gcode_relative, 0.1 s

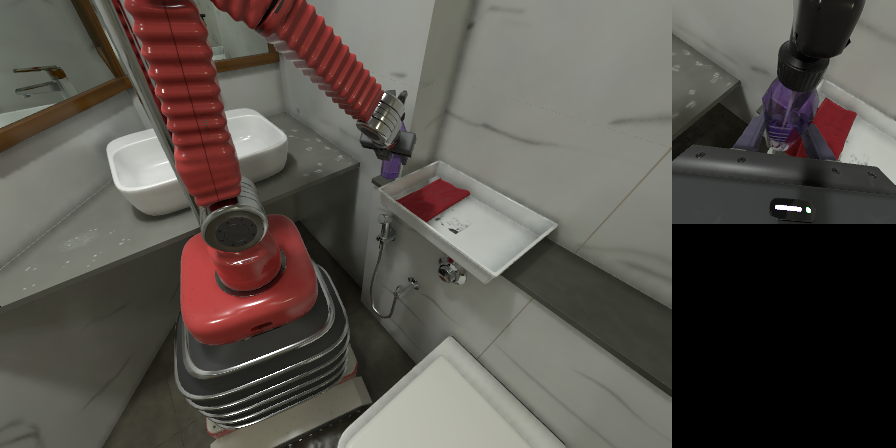R 487 131 142, 51 48 -71, 69 -73 1, 56. Camera 59 -480 568, 27 67 -69, 93 -37 0

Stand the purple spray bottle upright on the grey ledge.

G91 G1 X-11.2 Y21.4 Z-0.1 A-0.1 B0.1 C2.5 S48.3
